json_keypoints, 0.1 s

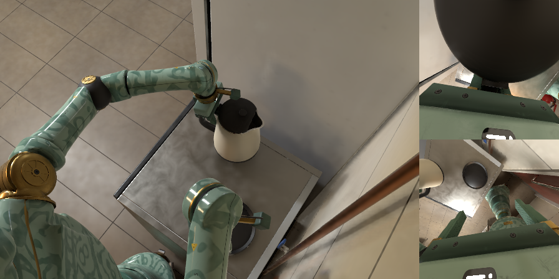R 407 73 1380, 0 0 -100, 0 -100 0, 110. L 478 472 1109, 16 -10 -98, -56 -83 -1, 24. Camera 394 -62 2153, 5 40 -91, 99 -17 -2
{"right": {"points": [407.3, 73.0, 1499.7, 406.9, 137.8, 1379.6, 407.0, 7.8, 1379.8]}, "left": {"points": [458.6, 485.1, 1226.7, 466.1, 454.3, 1108.9, 490.6, 490.6, 1109.1]}}

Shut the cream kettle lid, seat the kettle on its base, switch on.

{"right": {"points": [405.6, 71.1, 1500.2, 405.4, 136.1, 1380.2, 405.5, 6.1, 1380.2]}, "left": {"points": [444.6, 448.7, 1232.4, 460.8, 425.4, 1115.3, 472.3, 442.3, 1115.3]}}
